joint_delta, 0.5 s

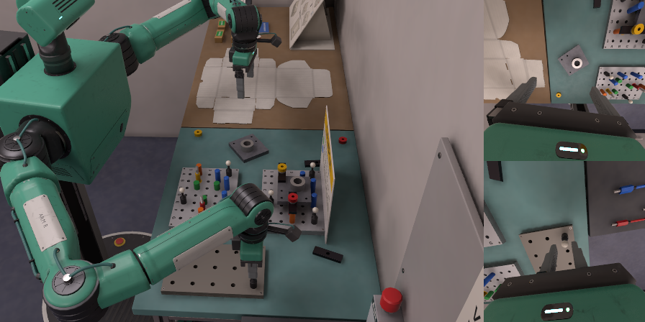R joints 84 48 -82 96 -94 94 -143, 622 -274 952, 0 0 -100, 18 -98 0, 29. L joints 102 60 -81 120 105 -104 62, 471 282 1089, 0 0 -100, 0 -100 0, 110. Torso joints 599. Camera 790 -939 1886, -20 72 -66, 97 24 -3

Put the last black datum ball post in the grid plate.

R456499484495466454496500
